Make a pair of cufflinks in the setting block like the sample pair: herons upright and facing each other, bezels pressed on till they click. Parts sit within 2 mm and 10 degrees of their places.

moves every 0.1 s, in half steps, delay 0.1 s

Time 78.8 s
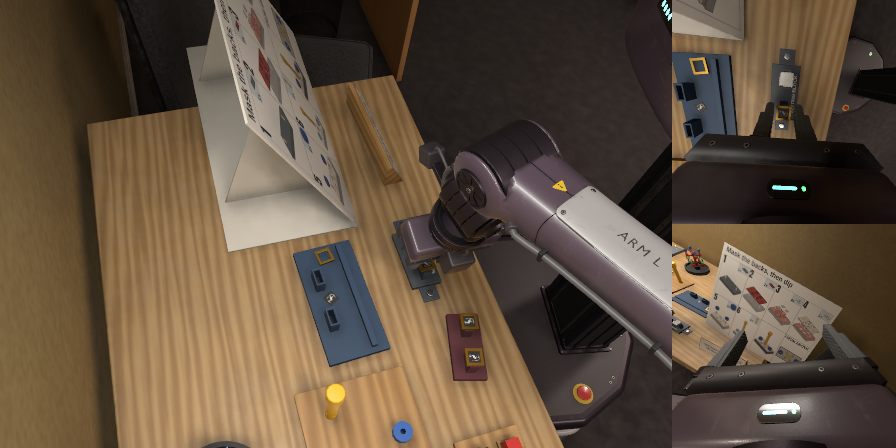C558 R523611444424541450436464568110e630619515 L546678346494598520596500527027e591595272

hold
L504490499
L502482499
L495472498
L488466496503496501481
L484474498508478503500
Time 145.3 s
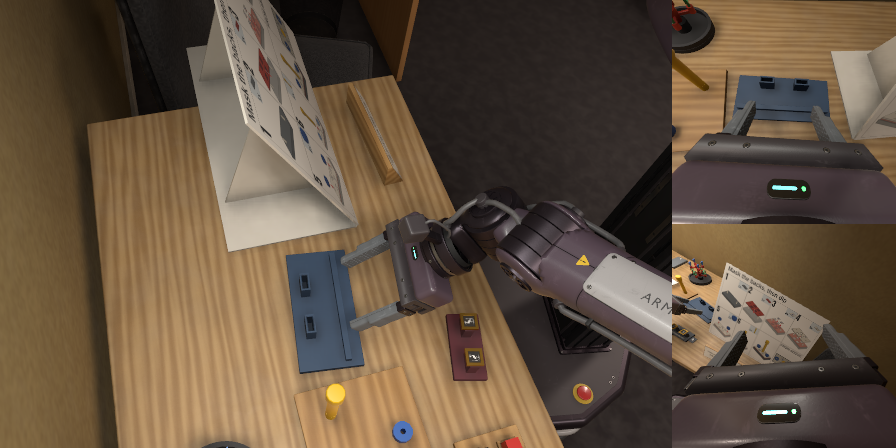C558 R523596444424541450436464568110e630604515 L520677331428569490487500599080e601595269

hold
hold
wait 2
L500516500
L498532501
L496528500e483504511
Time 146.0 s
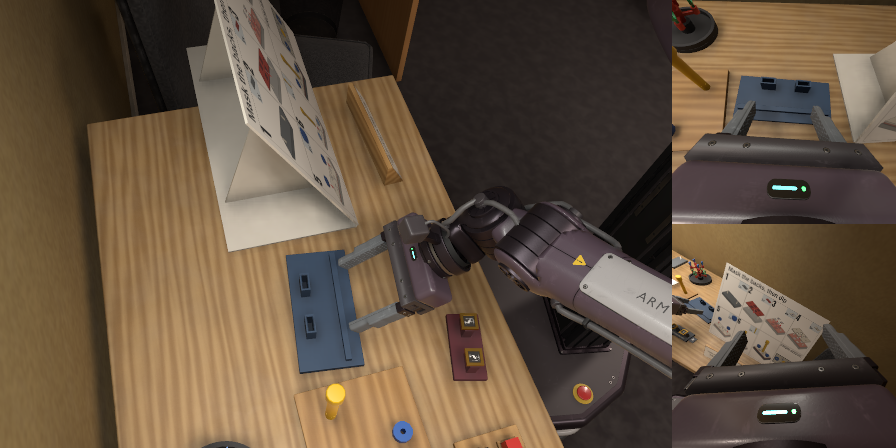C558 R523596444424541450436464568110e630604515 L519678330428568489485501599080e599596269

L492514497
L488502496
L485500495
L469498493503498501500
L454498492503496501500
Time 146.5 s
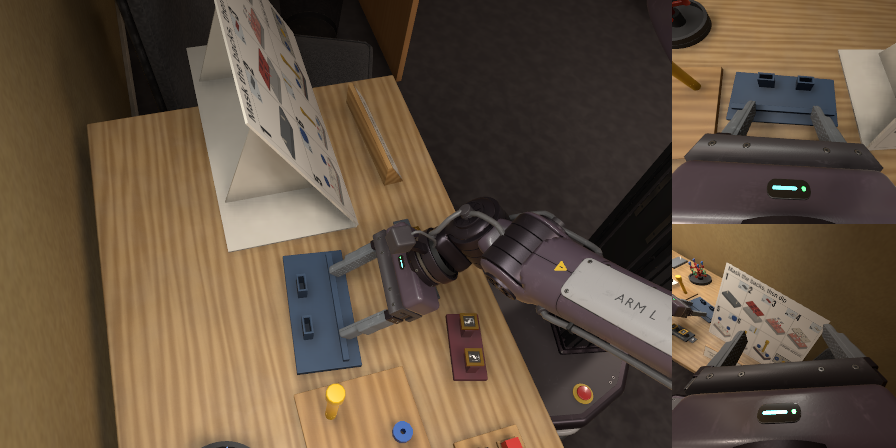C558 R523596444424541450436464568110e630604515 L516682330428568489485501599080e597597271

L442500489500494500500
L435500487
L434500485500494500500
L434500485500494500500
L433500488500494500500
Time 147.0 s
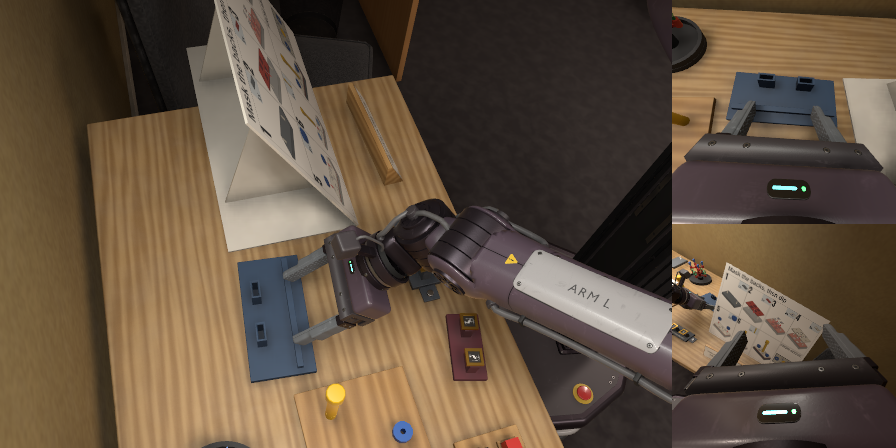C558 R523596445424541450436464568110e630604515 L499682327428568486481500598080e590599277

L432498486500494500500
L434498485500494500500
L434498485499494503500
L433498488499494503500
L435498487501494502500
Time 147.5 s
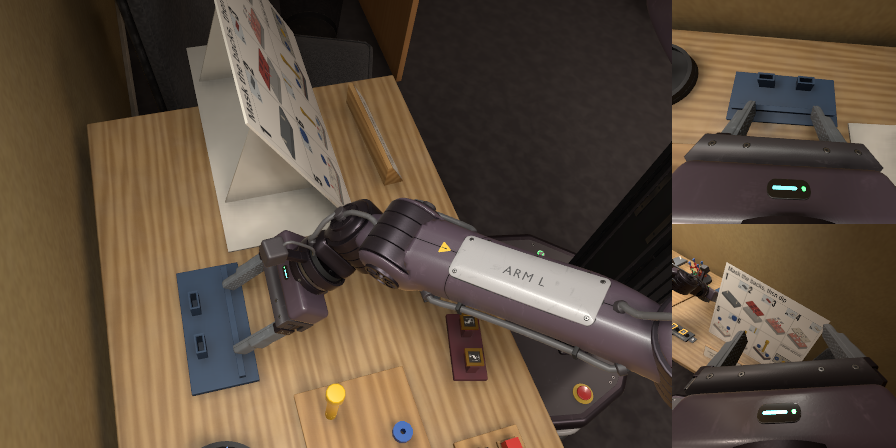C558 R523596445424541450436464568110e630604515 L480682324429568482475500597080e582602286

L442498489500494500500
L451496489500496500500
L463496493501498502500
L478496494501498502500
hold
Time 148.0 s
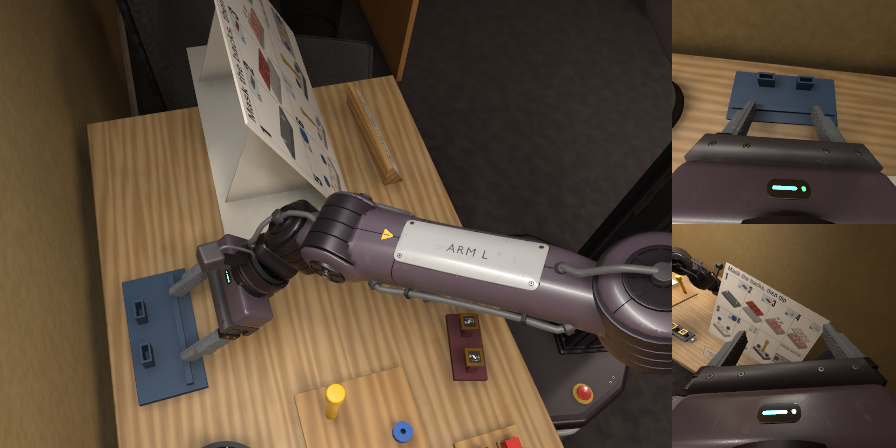C558 R523596445424541450436464568110e630604515 L465682321430568478471500596080e574603297

hold
hold
hold
hold
L507488502
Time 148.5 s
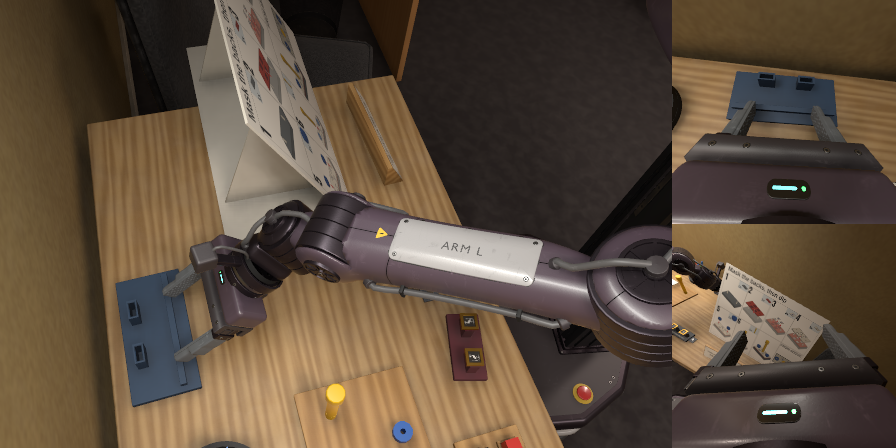C558 R523596445424541450436464568110e630604515 L464682321430568478470500595080e574603298

L514478503
L520472503
L522472506500502500460
L519478510504510499460
L516484513512520497460e512480471
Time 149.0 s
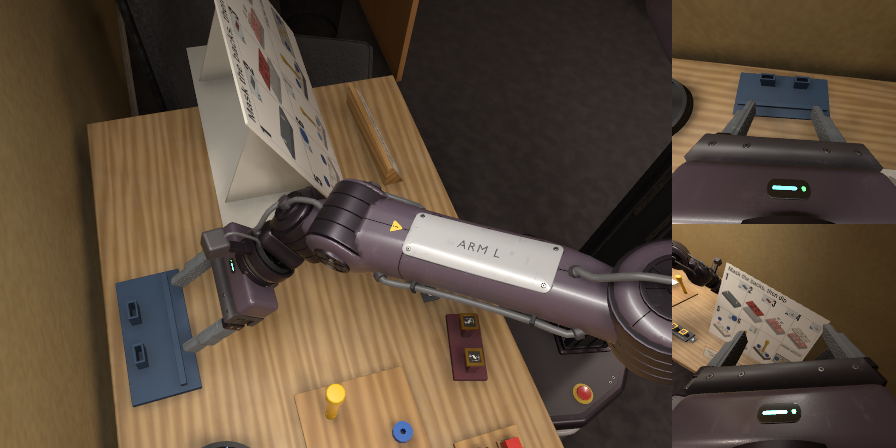C558 R523596445424541450436464568110e630604515 L468676323430568480472500596080e576601293

L524476523518534497500
L535462534524548495500
L544454541529556497460
L547448544532560500468
L550446545533562502500
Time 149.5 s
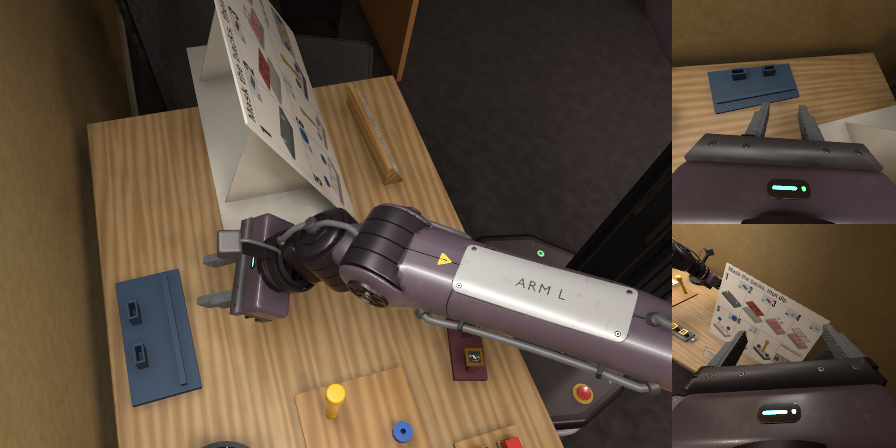C558 R523596444424541450436464568110e630604515 L476667331432570522511480597040e584595281

L550444545534564504500
L551444547535562508500
L552442544536560509500
L552446540534556510500
L548448535532550511500
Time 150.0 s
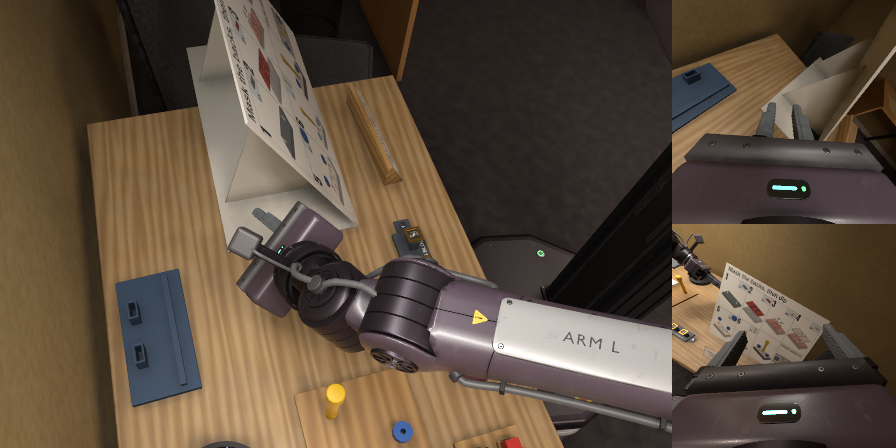C558 R523596444424541450436464568110e630604515 L489653343457551575561456566023e592592274

L541454529530542510500
L536460525528536511500
L531468520523528508500
L525476514517520506500
L516482509512514504500
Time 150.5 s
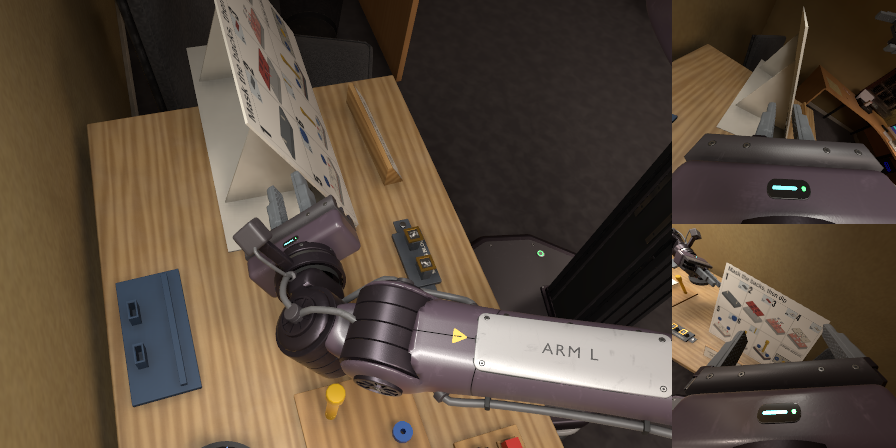C558 R523596444424541450436464568110e630604515 L499642350483527595582450529023e589593276

L511488506508510503500
hold
L504498500
hold
hold
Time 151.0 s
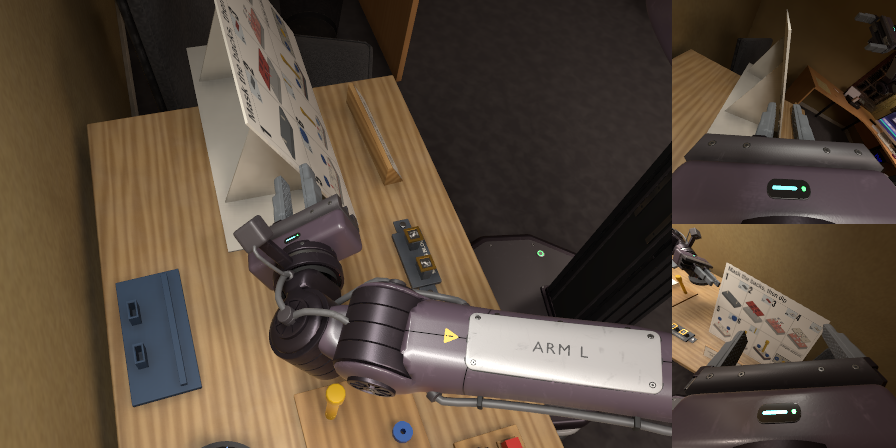C558 R523596444424541450436464568110e630604515 L501640351488522597584451522023e588594277

hold
L498500516
L493500531
L491500536499500498500
L494498533
L496498527
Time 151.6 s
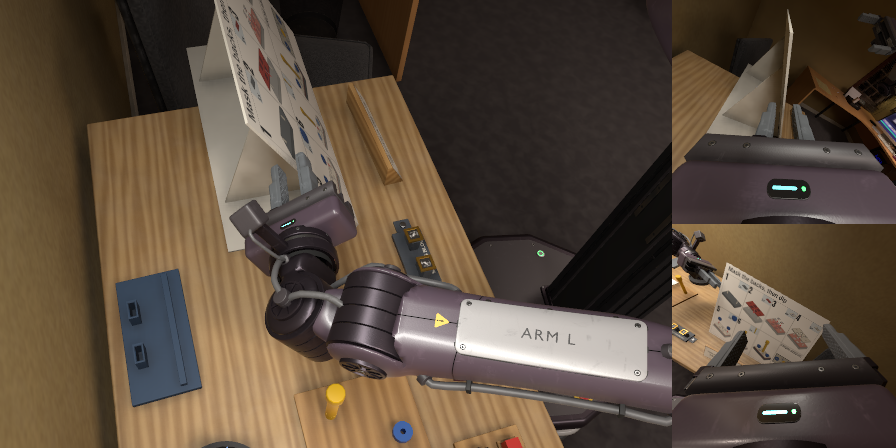C558 R523596444424541450436464568110e630604515 L499641356488523597584450522023e586595279

L497498525
L497498520
L497498519
L498498512
hold
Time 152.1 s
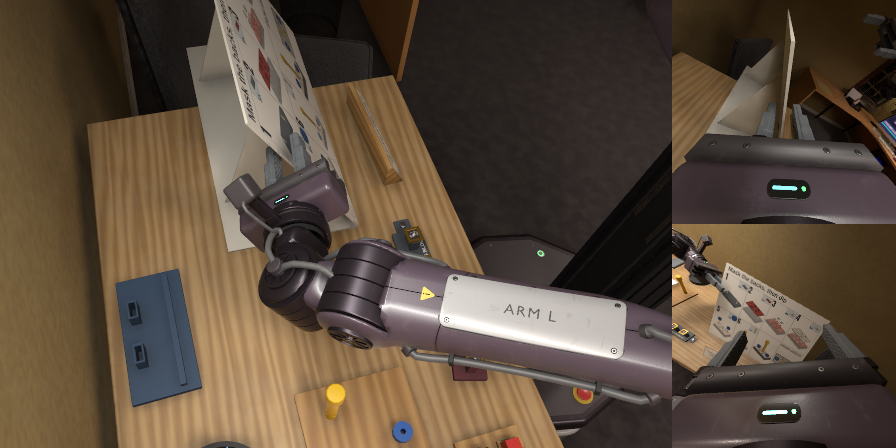C558 R523596444424541450436464568110e630604515 L497640363488523597584450522023e583596282

L504498499
L504498499500500500496
hold
hold
hold
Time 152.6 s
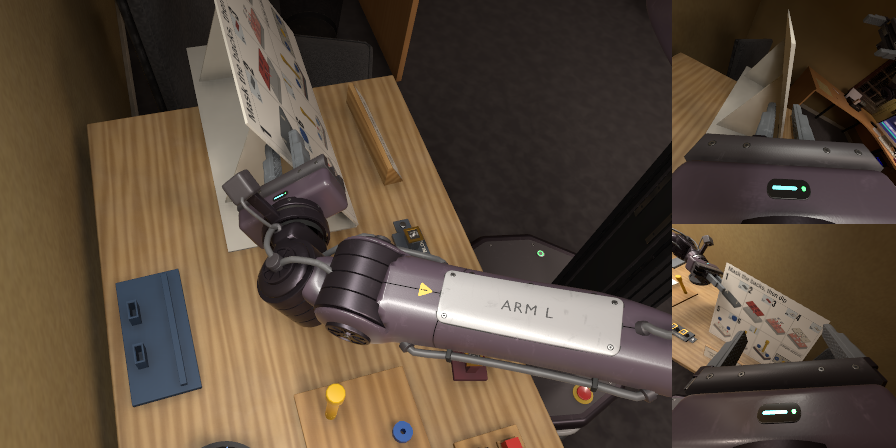C558 R523596444424541450436464568110e630604515 L497640364488523597584450522023e583596282

L504498499501500502496
hold
L504500499500500500496
hold
L502498499500500500497
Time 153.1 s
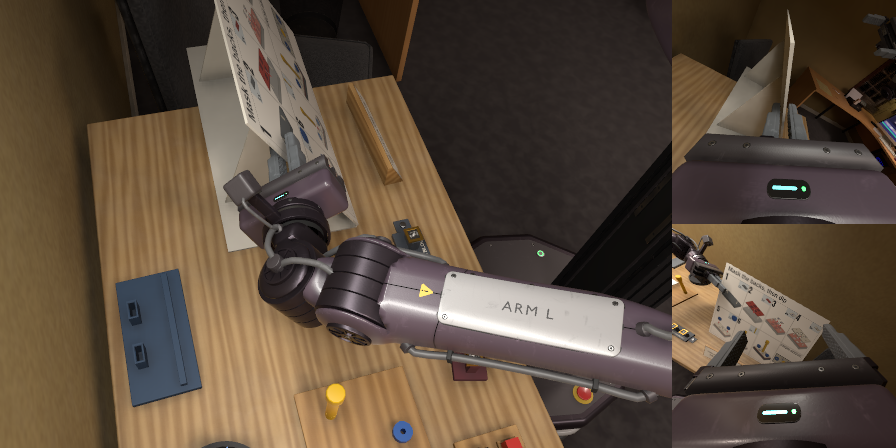C558 R523596444424541450436464568110e630604515 L497641364488523597584450522011e583596282

hold
L502498499500500500497
hold
hold
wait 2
L504498500500500500506
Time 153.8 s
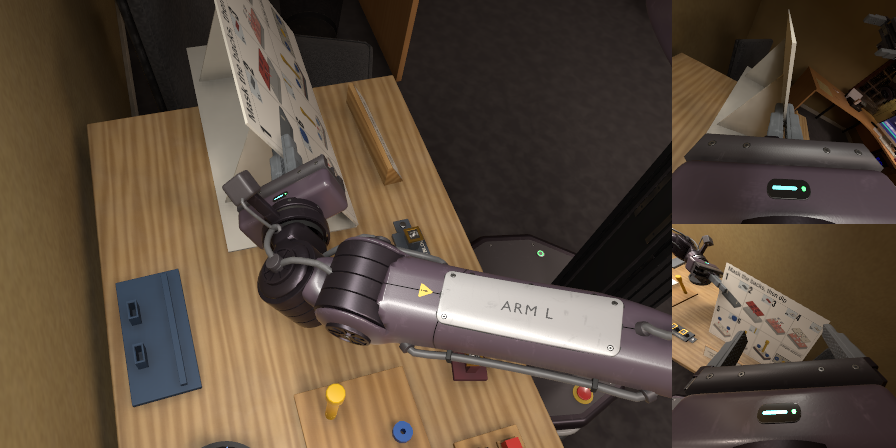C558 R523596444424541450436464568110e630604515 L497641363488523597584450523003e583596282

hold
hold
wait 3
L507498484
L512498465
L518498441
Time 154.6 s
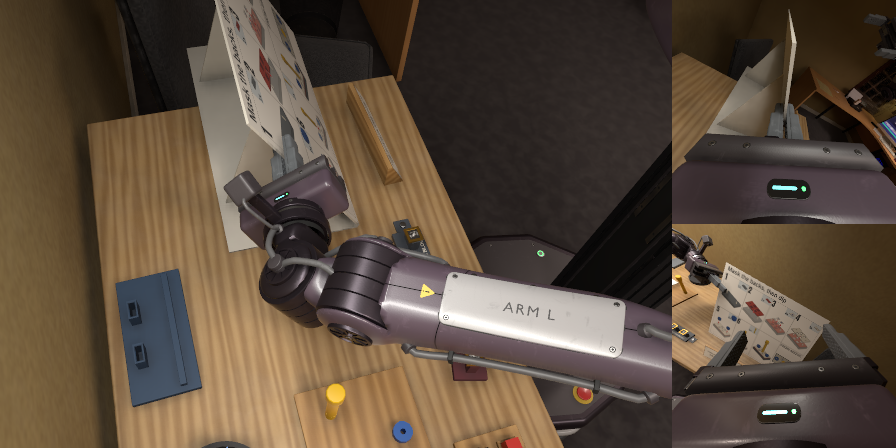C558 R523596445424541450436464568110e630604515 L497641363488523597584450523003e584596281

L523498427
L524498420
L524498420
L523498422
L523498422
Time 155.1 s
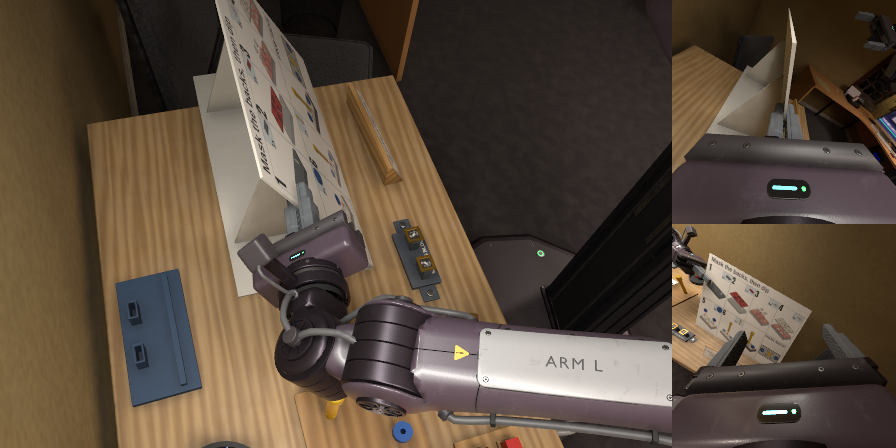C558 R523596444424541450436464568110e630604515 L503641344488523596584450523003e590592274

L523498422
L523498422
L521498429
L519498439
L515498457
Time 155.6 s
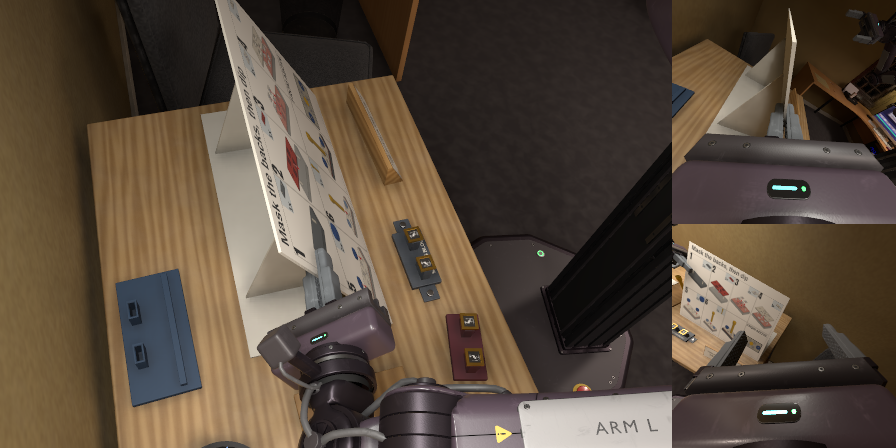C558 R523596444424541450436464568110e630604515 L508641323488523596584450523003e596588270

L509498475
L505496490
hold
hold
L503498501
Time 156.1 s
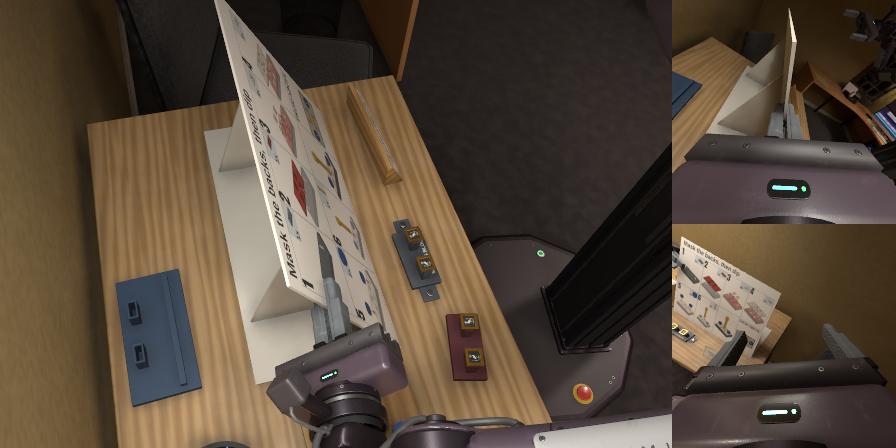C558 R523596444424541450436464568110e630604515 L510641316488523596584450523003e597587269

hold
hold
hold
hold
L503496503
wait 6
L503498503503500501523
hold
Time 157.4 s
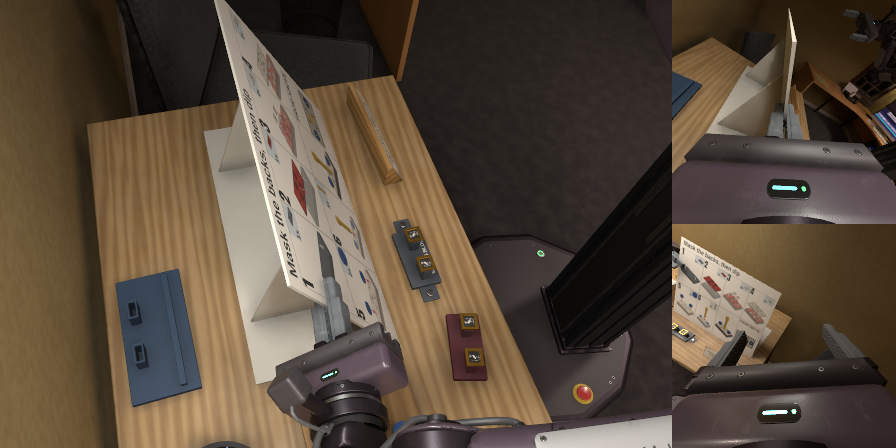C558 R523596444424541450436464568110e630604515 L510641316488523596584450523003e597587269

hold
hold
hold
hold
hold
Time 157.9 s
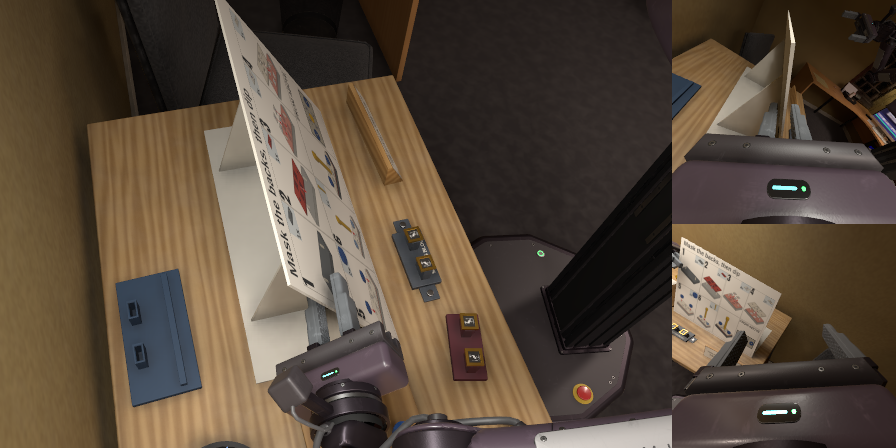C558 R523596444424541450436464568110e630604515 L510640317488522597584450522025e597588269

hold
L502498495
L507498484
L510498470
L515498455
